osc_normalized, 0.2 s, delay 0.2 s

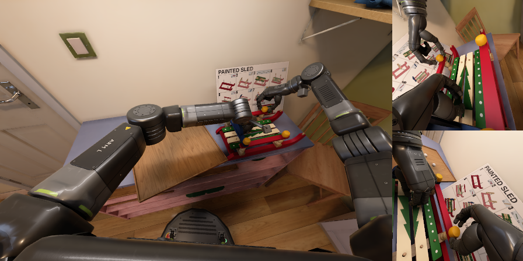R 618 -321 137, 0 0 -100, 50 87 0, 33, tips 16 23 124, 24 71 125, 6 70 125, -9 40 66, -21 39 59. L 498 -211 79, 0 0 -100, -73 68 0, 16, tips 15 -32 124, 24 -62 125, 7 -63 125, -10 -40 66, -21 -39 60. Base. Head 3 49. Camera 87 3 582, 63 4 -77, 5 -100 0

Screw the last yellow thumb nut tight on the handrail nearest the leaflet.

[-0.001, 0.003, 0.004, 0.005, -0.001, -0.010, 0.41, -0.003, 0.029, 0.000, 0.000, -0.028, 0.001, 0.000, -0.035, 0.001, 0.000, 0.000, 0.000, 0.000, 0.000, 0.000, 0.000, 0.000, 0.000, 0.000, 0.000, 0.000, 0.48, 0.000, 0.000, 0.000, -0.006, -0.001, 0.005, -0.007, 0.003, -0.001, 0.000, 0.000, 0.000, 0.000, 0.000, 0.000, 0.000, 0.000, 0.000, 0.000, 0.000]
